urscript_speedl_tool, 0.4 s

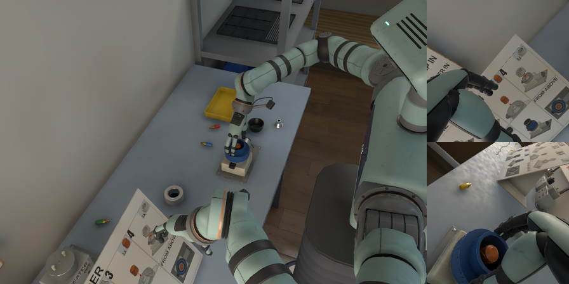R 43 884 825, 2 100 1, -54 2 -84, 68, tips 13 -1 105, 20 79 106, 5 80 105. L -83 682 369, 0 100 0, 93 0 -37, 81, tips 13 10 103, 18 -89 104, 3 -90 105. Base. Camera 990, -3 73 69, 100 4 0

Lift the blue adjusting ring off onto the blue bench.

speedl(in_tool([0.001, 0.001, 0.000, 0.00, 0.02, 1.84]), a=5) # right
rq_move(43) # right
set_thumb([-0.001, 0.005, 0.000]) # right
set_index([0.000, 0.000, 0.000]) # right
set_middle([0.001, -0.003, 0.000]) # right
speedl(in_tool([0.000, 0.000, 0.000, 0.00, 0.00, 0.00]), a=5) # left
rq_move(0) # left
set_thumb([0.000, 0.000, 0.000]) # left
set_index([0.000, 0.000, 0.000]) # left
set_middle([0.000, 0.000, 0.000]) # left
set_base([0.000, 0.000, 0.000])
